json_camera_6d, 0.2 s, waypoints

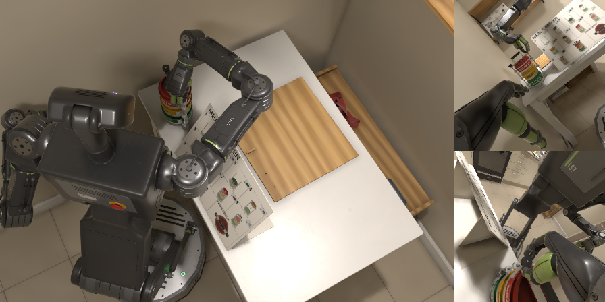R -152 -181 1618, -4 39 92, -48 80 -36, 19, tips 15 30 124, 23 63 125, 6 63 125, -9 41 58, -21 41 53. L -519 -86 1653, 32 25 92, -87 45 18, 96, tips 15 12 123, 21 -106 124, 4 -106 125, -13 -107 122, -28 -104 102. Base. Camera 1650, 4 -39 -92
{"right": {"position": [-0.152, -0.181, 1.618], "rotation": [0.877, 0.454, -0.156, -0.478, 0.800, -0.362], "gripper": 0.019, "thumb": [0.015, 0.030, 0.124], "index": [0.023, 0.063, 0.125], "middle": [0.006, 0.063, 0.125], "ring": [-0.009, 0.041, 0.058], "little": [-0.021, 0.041, 0.053]}, "left": {"position": [-0.519, -0.086, 1.653], "rotation": [0.370, 0.857, -0.359, -0.874, 0.453, 0.179], "gripper": 0.096, "thumb": [0.015, 0.012, 0.123], "index": [0.021, -0.106, 0.124], "middle": [0.004, -0.106, 0.125], "ring": [-0.013, -0.107, 0.122], "little": [-0.028, -0.104, 0.102]}, "base": [0.000, 0.000, 0.000]}

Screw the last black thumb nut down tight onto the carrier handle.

{"right": {"position": [-0.151, -0.180, 1.617], "rotation": [0.603, 0.743, -0.291, -0.797, 0.543, -0.266], "gripper": 0.004, "thumb": [0.016, 0.043, 0.120], "index": [0.023, 0.059, 0.124], "middle": [0.006, 0.057, 0.123], "ring": [-0.010, 0.042, 0.056], "little": [-0.021, 0.041, 0.052]}, "left": {"position": [-0.519, -0.086, 1.652], "rotation": [0.370, 0.857, -0.358, -0.874, 0.452, 0.178], "gripper": 0.096, "thumb": [0.015, 0.012, 0.123], "index": [0.021, -0.106, 0.124], "middle": [0.004, -0.106, 0.125], "ring": [-0.013, -0.107, 0.122], "little": [-0.028, -0.104, 0.102]}, "base": [0.000, 0.000, 0.000]}
